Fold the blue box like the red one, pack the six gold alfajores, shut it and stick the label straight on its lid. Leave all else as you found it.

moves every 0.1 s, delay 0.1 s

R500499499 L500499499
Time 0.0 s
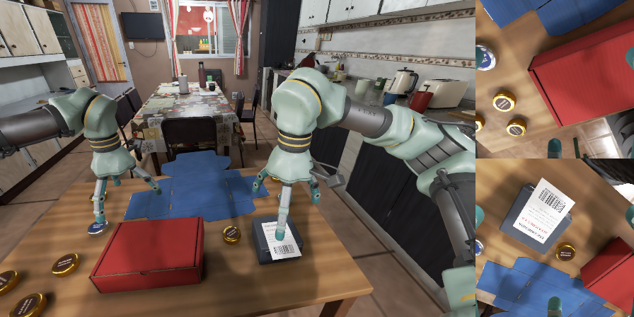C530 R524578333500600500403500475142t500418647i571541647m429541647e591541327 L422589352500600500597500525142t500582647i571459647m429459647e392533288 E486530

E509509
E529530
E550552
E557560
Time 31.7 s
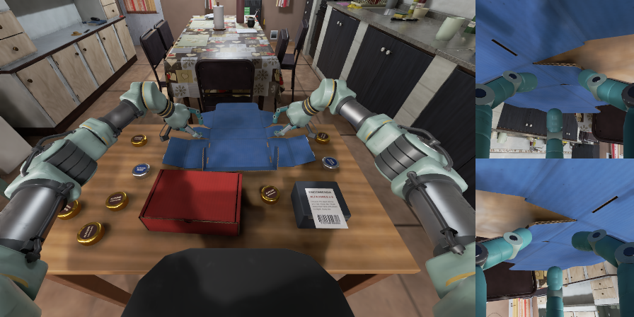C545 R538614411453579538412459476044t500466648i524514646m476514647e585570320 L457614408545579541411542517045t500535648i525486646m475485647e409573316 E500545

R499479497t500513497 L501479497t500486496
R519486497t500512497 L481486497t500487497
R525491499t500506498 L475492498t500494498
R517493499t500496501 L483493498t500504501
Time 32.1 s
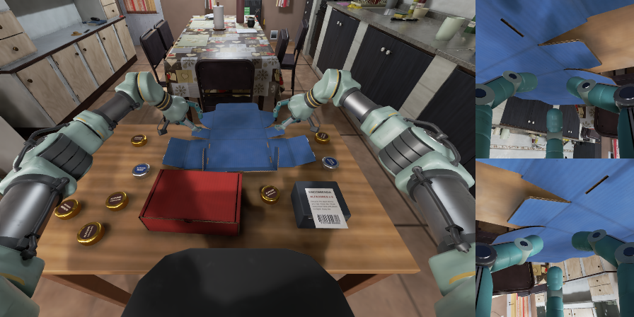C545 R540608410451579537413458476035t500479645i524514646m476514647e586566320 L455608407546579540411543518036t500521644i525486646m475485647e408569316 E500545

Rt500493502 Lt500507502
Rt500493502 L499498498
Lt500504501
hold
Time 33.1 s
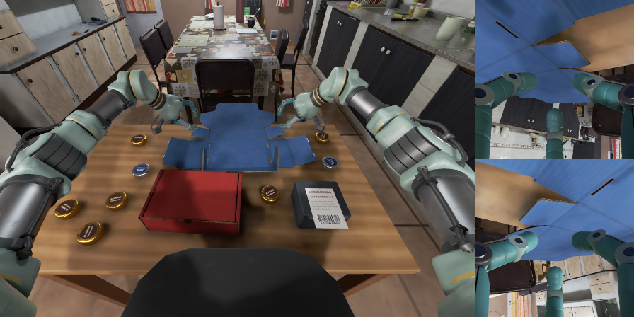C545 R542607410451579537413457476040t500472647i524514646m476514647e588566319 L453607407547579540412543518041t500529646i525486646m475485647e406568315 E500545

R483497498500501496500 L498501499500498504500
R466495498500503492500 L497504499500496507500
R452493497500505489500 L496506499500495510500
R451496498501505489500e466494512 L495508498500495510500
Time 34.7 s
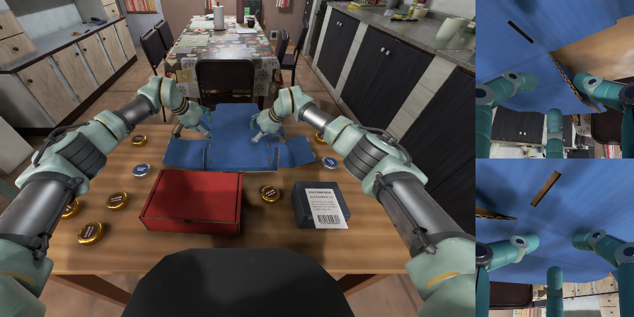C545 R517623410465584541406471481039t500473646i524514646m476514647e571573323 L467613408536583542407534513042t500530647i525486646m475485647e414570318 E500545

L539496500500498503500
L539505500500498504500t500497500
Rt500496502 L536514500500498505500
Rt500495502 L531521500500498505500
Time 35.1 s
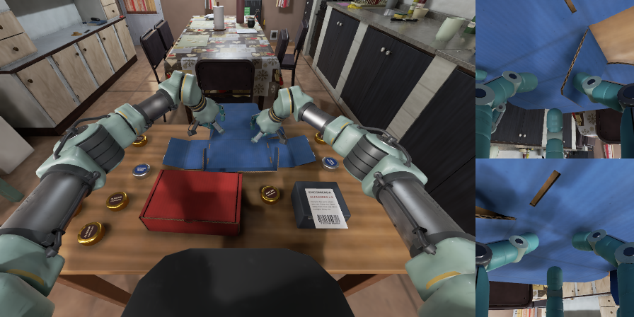C545 R517623410465584541406471481040t500473646i524514646m476514647e571573323 L480612409532584543405531511041t500529647i525486646m475485647e424567322 E500545

L524525499500498504500t500498499
R500502498 L518525499500498503500
L510517499
R502498498t500494502
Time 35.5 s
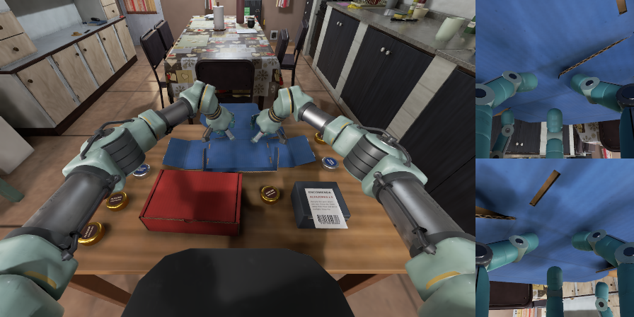C545 R516623410465584541406471481040t500473646i524514646m476514647e570573323 L488621409527586543404526509040t500527646i525486646m475485647e434570323 E500545

R510481498 L501503498t500501500
R522462499 L501503498500500500500
R538452500t500499500 Lt500502501
R552459500t500503499 Lt500503501
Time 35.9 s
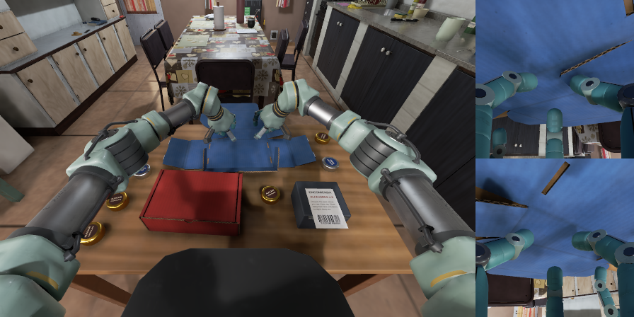C545 R521616410465585541406471481043t500467648i524514646m476514647e573570323 L488621409526586544403525508040t500526645i525486646m475485647e436570323 E500545

R561482500t500504499 Lt500503502
R562506500500499501500t500503499
R545532500499499503500 Lt500503502
R521546499500498504500
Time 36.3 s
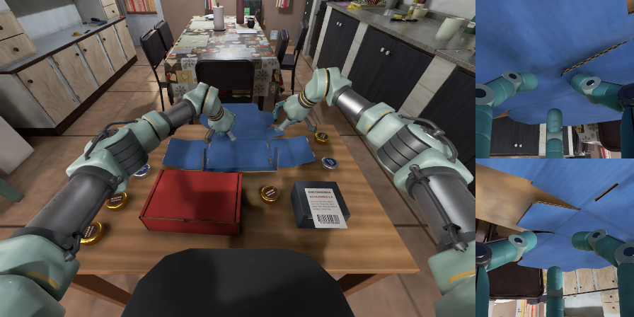C545 R541611411464584540407470481041t500471647i524514646m476514647e585565321 L488621409526586544403524508040t500528646i525486646m475485647e435570324 E500545

R490538499
R469517498
R465491498500500500500
R470475497
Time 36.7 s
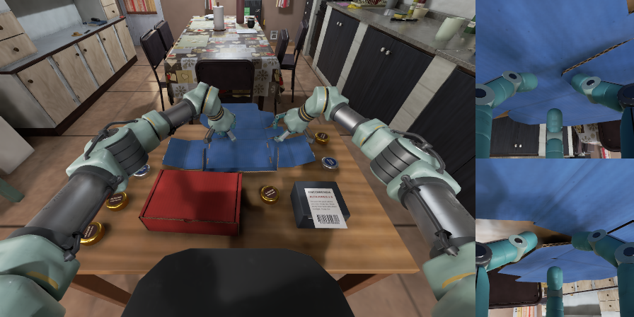C545 R538622411461583540408467479041t500471647i524514646m476514647e584573320 L488621409525586544403524508041t500528646i525486646m475485647e435570324 E500545

R474468498 Lt500503501
R472471498
R467477498 Lt500504501
R463485498500501498500 Lt500504502
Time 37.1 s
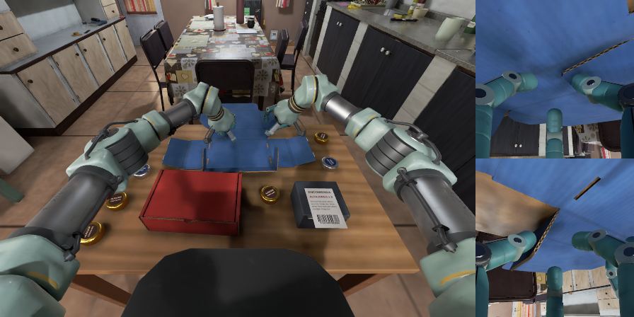C545 R528613410461583539408467480041t500470647i524514646m476514647e580568322 L488621409525586544403524508041t500528646i525486646m475485647e435570324 E500545

R460495498500501497500t500502499
R460505498500502495500
R465514498500502495500t500503499
R469520498501502495500
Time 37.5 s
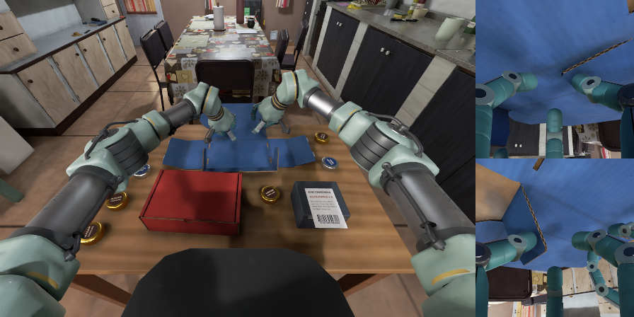C545 R515612410465585540406470481041t500471646i524514646m476514647e572566325 L489621409525586544403524508041t500528647i525486646m475485647e435570324 E500545

R476524499501502496500
R481524499500502497500
R490518499t500501500
R497507499500501498500 L498502498499500500500
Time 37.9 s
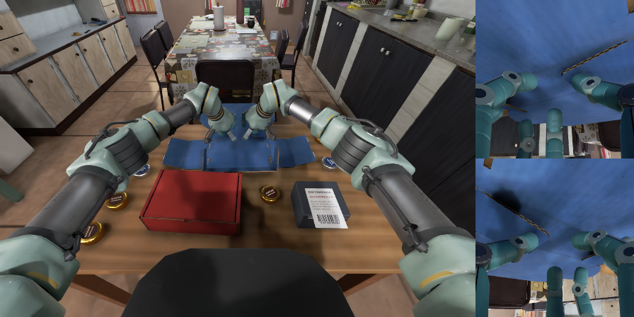C545 R507620410470586541405475483040t500473646i524514646m476514647e563569326 L489621409526586544403524508041t500528647i525486646m475485647e436570324 E500545

R508490499500503494500 L491492498499498504500
R518478499499505489500t500499501 L482481499498495509500t500505501
R528473500499507485500t500498501 L471474499498493514500
R535478499499508483500 L464476498498492516500t500501500
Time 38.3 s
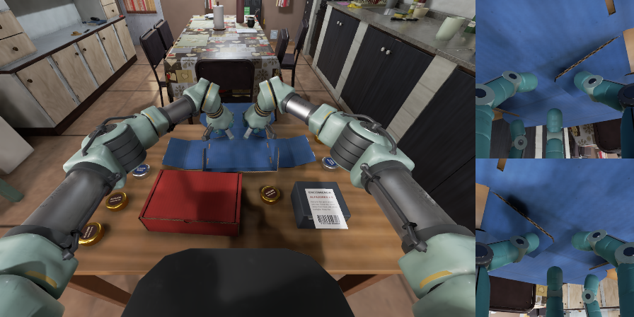C545 R510617410479589541402483488039t500473646i524514646m476514647e561566325 L485618409518588543402518505043t500532648i525486646m475485647e435567323 E500545

R538488499499507485500 L461486497498493515500t500497499
R537495500499505489500 L462494498498495511500
R526499500499503494500 L474498499498497506500t500497499
hold
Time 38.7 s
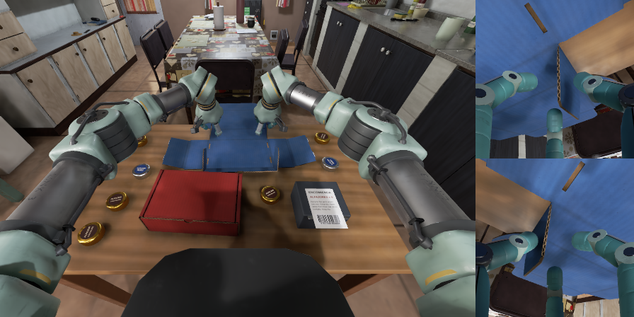C545 R523614410497591542400499495040t500472647i524514646m476514647e563559326 L471614408501591542400502497042t500530647i525486646m475485647e433560324 E500545

L496499498
Rt500505500i497498501m504498500 Lt500496500i497502500m503502500
Rt500506500m505497500 Lt500495500i496502500m504502500
R500498498t500506500i496498500 Lt500495500i496502500m504502500
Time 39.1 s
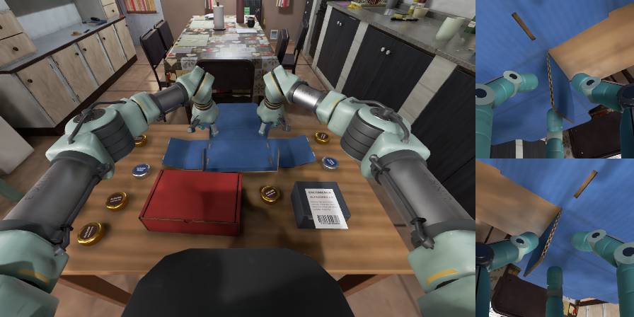C545 R525614410499591541400500496037t500474647i523513647m477513647e564559326 L469614408499591541400501496038t500527647i524487647m476486647e432559324 E500545

Rt500506500i495497500m505497500 Lt500495500i496502500m504503500
Rt500506500i495497500m505497500 Lt500495500i496502500m504503500
Rt500506500i495497500m505497500 Lt500495500i496502500m504503500
Rt500506500i495497500m505497500 Lt500495500i496502500m504502500
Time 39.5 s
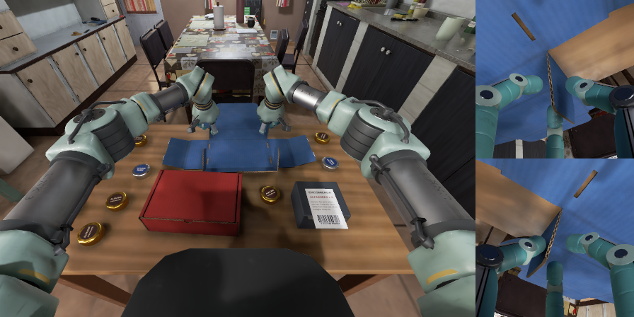C545 R525614410499591541400500496023t500482647i518510647m483510647e564559326 L469614408499591541400501496027t500521647i519489647m481489647e432559324 E500545

Rt500506500i495497500m505497500 Lt500495500i496502500m504502500
Rt500506500i495497500m505497500 Lt500495500i496503500m504502500
Rt500506500i495497500m505497500 Lt500495500i496503500m504502500
Rt500506499i495497499m505497499 Lt500495500i496503500m504502500
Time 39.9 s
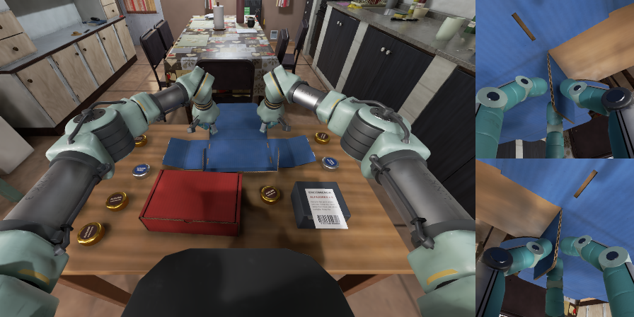C545 R525614411499591541400500496010t500489647i513507647m488507647e564559326 L469614408499591541400501496016t500514647i515492647m485492647e432559324 E500545

Rt500501499i494497499m506496499 Lt500495500i495502500m505503500
Ri499499499m506496499 Lt500495500i495502500m505503500
Rm506496499 Lt500500499i495503500m505503500
Rt500506498i496497498m504497498 Lt500500499i497502499m506504499
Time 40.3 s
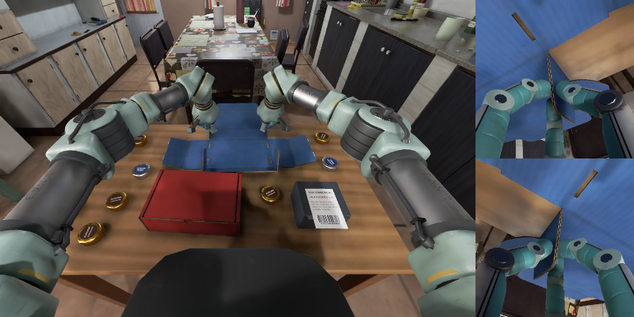C545 R525614411499591541400500496005t500489647i509505647m493505648e564559326 L469614408499591541400501496007t500510647i510494647m489493648e432559324 E500545

Rt500511495i489494494m509494493 Li500501499m506504499
Rt500515492i484491490m515490488 Lt500495498i496503497m504503497
Rt500515492i485490490m515489488 Lt500490496i490506494m509506493
Lt500486493i484509490m514509489
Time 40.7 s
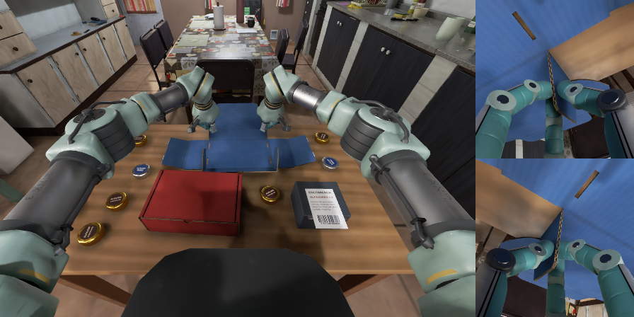C545 R525614410499591541400500496000t500491647i507505646m495505646e564559326 L469614408499591541400501496003t500511647i508495646m493495647e432559324 E500545

Lt500486493i484510490m515510489
hold
Li486509491
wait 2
R502500498503500500500t500522486i477485481m523484480 L497500498504500501500t500479487i477515481m524516480e497510499
R504502497507500500500t500531477i467480467m533478465 L495502497508500501500t500470477i466520466m534521465e486513497
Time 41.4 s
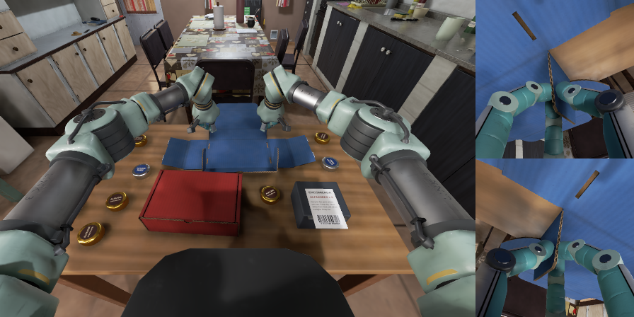C545 R525614410499591541400500496000t500491647i506505645m495505646e564559326 L469614408499591541400501496000t500509646i506496646m494495646e432559324 E500545

R504504494513500500500t500532475i466479464m534478462 L495504494514500501500t500469476i465521464m535522463
R503504491518500501500m534478463 L496504491518500500500t500469476i466521464m535522463e468515492
R501505488522500501500i466479465 L499505488521500500500i466521464e467510491
R501507486522500501500e533517488 L499507487522500500500t500470477e471510491
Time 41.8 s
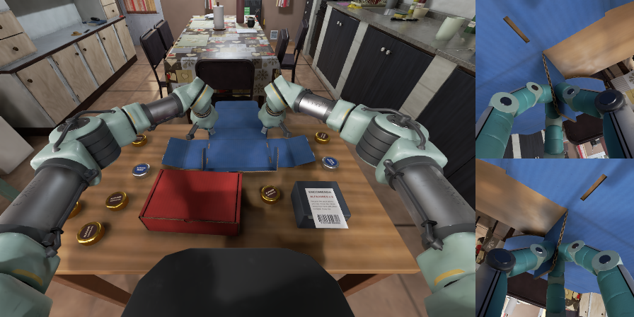C545 R526614410498583556400501496000t500492646i505505644m495505645e573562325 L468614407498583556400500496000t500508645i504496645m495495646e424563322 E500545

R501508486519500501500e525515490 L500508487519500500500e477508492
R499507487516500501500i467479465e517505493 L502507488516500500500e486499496
R498506488513500500500e509486499 L503507489513500500500e496477500
R500507489510500500500e504473502 L500507490510500500500e502465502
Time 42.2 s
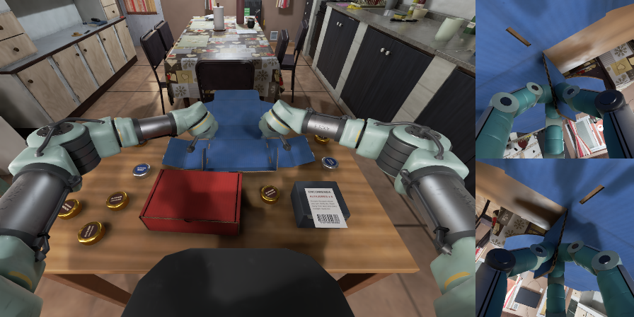C545 R526614407497567574400500496000t500492645i504505644m495505646e584566322 L468614405498567574400501496000t500508645i504496645m495496646e414564320 E500545

Re500477502 Le505472504
R502506495 L497506495
hold
hold
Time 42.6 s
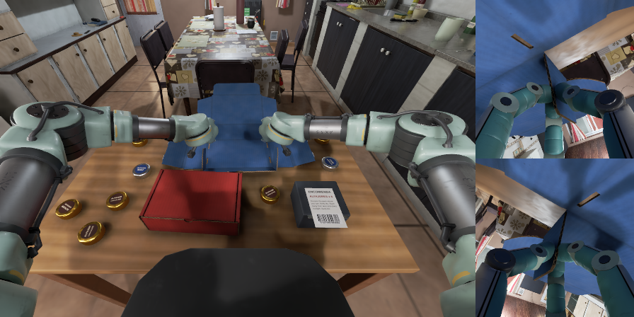C545 R526614405497562579400500496000t500492646i504505644m495505646e585558322 L468615403498562579400501496000t500508645i504496645m495495646e414554321 E500545

L499505499
R501505497495500500500 L499505497495500500500
R501504492487500500500 L498504493487500500500
R501504489480500499500 L498504489480500500500
R500504488476501499500 L499504488476500500500
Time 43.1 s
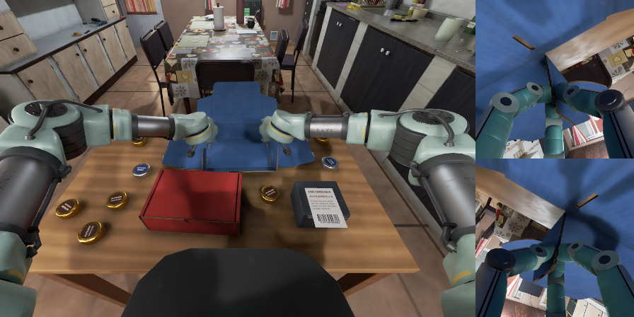C545 R527614404497565576400500496000t500492646i504505644m495505646e585556322 L468615402498565576400501496000t500508645i504496645m495496646e414553321 E500545

R500506488475501499500 L499505488475500500500
R500507489474501499500 L500507489474499500500
R501510489474500499500t500531477 L500510489474499499500
R501515488475500499500 L500514488475500499500
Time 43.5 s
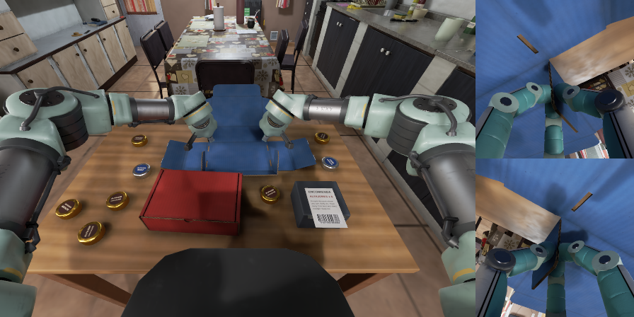C545 R527614401498583556400500496000t500493645i505505644m495505645e581550324 L468615399498583556400500496000t500508645i504495645m495495645e417548322 E500545

R500520487478500500500 L500520487478500499500
R500527485484500500500 L501526485484500500500
R501529487489500500500 L501528487489500500500t500483489i479514483m522514482
Rm534478463 Lt500499500i498502499m503502499
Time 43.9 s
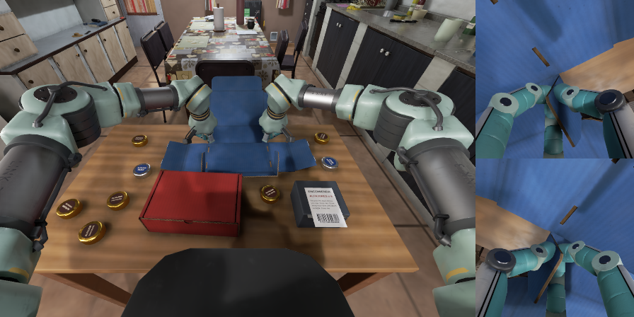C544 R527616397498593536400500496000t500493645i504505644m495505645e575550326 L468617395500593536400501496000t500507644i504495645m495495645e423548324 E500545

L499517500t500502501i501500500m499500500
R500512502 Lt500503501i502500500m499500500
L500502501t500501500i500501499
L501497498t500501499i501500499m500500499
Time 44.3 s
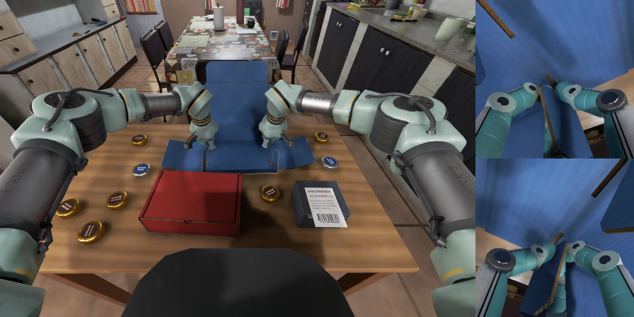C545 R527622395498595531400500496000t500493645i505505644m496505645e574552325 L469623393499595530400501496003t500510646i506493646m492493647e424550323 E500545

L500488497500499499500t500506500i506498500m494497500
L499475495499497495500t500509501i507498501m493498500
L498461494498496492500t500509501i508497501m492497500
L498455492497495490500t500505501i507498501m494498500
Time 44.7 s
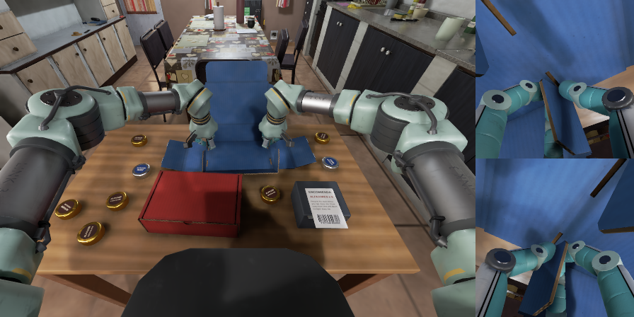C545 R527621395498595532400500496000t500493645i504505644m495505645e575551325 L469620392501595530400502495013t500516646i510492645m488492646e422548323 E500545

L498456493494492487500t500504500i507497500m494497500
L499464494488489482500
L501472496483485477500t500504500i505498500m496498500
L503480498480484474500
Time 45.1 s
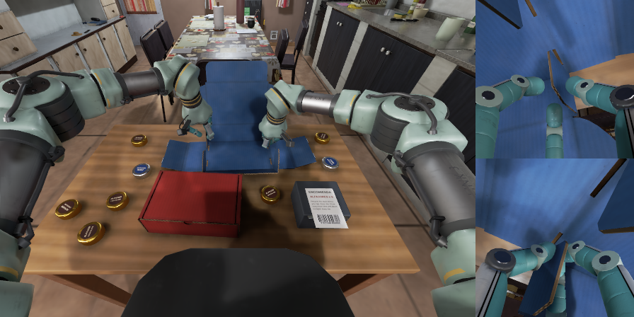C545 R527621395499595532400500496000t500493645i504505644m495505645e575551325 L468605390513596524403517485027t500522646i518489646m481489646e417543320 E500545

R501505497 L503486498479483474500t500503500i503499500m497499500
L503489499478483474500
L504492499478482474500t500503500i502498500m497499500
L504493499478482473500
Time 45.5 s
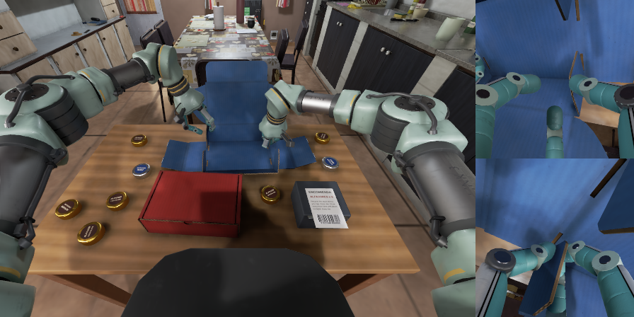C545 R527621395499595532400500496000t500493645i504505644m495505645e575551325 L470599389540591506417539460034t500525646i522488646m478488646e417546321 E500545

L505494498478482473500t500503500i503498500m498498500
L504495498477483474500
L505496498477483474500t500502500i503499500m498498500
L505496498478483474500
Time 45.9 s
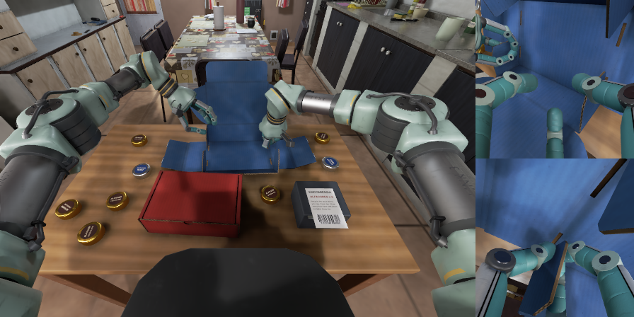C545 R527621395499595532400500496000t500493645i504505644m495505645e575551325 L472597389567574495444547432040t500529646i524486646m476486646e419554322 E500545

L505497497478483474500t500502500i502499500m497499500
L505497496478483474500
L505498496477483474500t500503500i502499500m498499500
L505497496477482473500t500502500
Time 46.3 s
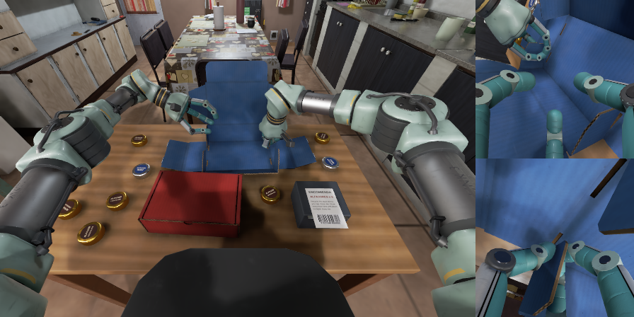C545 R527622395498595532400500496000t500493645i504505644m495505645e575551325 L474595389588547495474539412045t500531646i527485646m473485646e418563321 E500545

L505497496481485477500
L503497497488491486500
L502497497495496494500
hold
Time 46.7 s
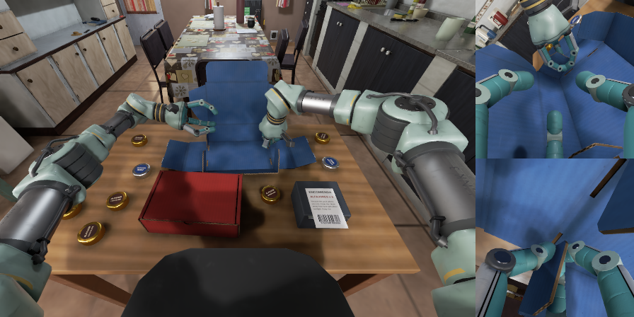C545 R527621395499595532400500496000t500493645i504505644m495505645e575551325 L476594388598521504499521402048t500532646i528484646m472484646e411575316 E500545

hold
hold
R501505497497500500500t500528479i469479468m532479466 L500508504
R501505497496500500500t500524485i474482477m527482475 L500516507500499500500
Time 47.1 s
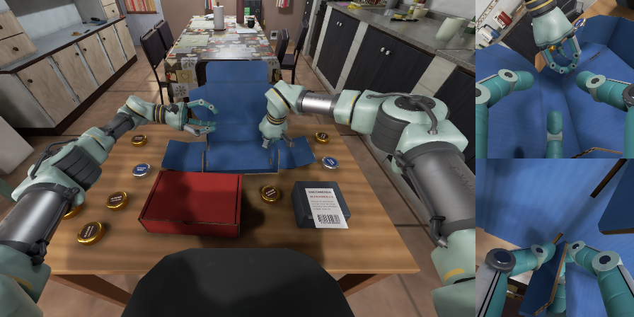C545 R527622395499595532400500496000t500493645i504505644m495505645e575551325 L476593388598519505501520402048t500532646i528484646m472484646e410576315 E500545

R501505497495500500500t500520488i478485482m523484481 L501517504
R501504497494499500500t500517490i481487485m520486484 L502513495
R500504497494499499500t500516491i483488487m517488486 L502508488
R500504497494499499500t500514492i485489489m516489488 L501507486
